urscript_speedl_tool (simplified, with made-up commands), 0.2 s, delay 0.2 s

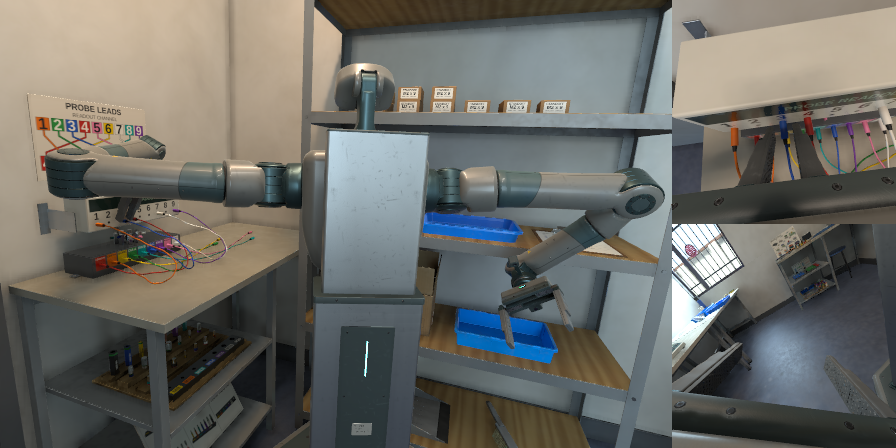R 508 416 803, -25 33 -91, -69 60 41, 128. L -694 249 1181, -47 87 17, 34 0 94, 27. Base. Camera 1235, 1 20 98, 100 -4 0

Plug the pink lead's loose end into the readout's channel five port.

right: speedl(in_tool([0.000, 0.000, 0.000, 0.00, 0.00, 0.00]), a=5)
right: rq_move(0)
left: speedl(in_tool([-0.027, 0.151, -0.136, -0.11, 0.01, 0.16]), a=5)
left: rq_move(200)
set_base([0.000, 0.000, 0.00])
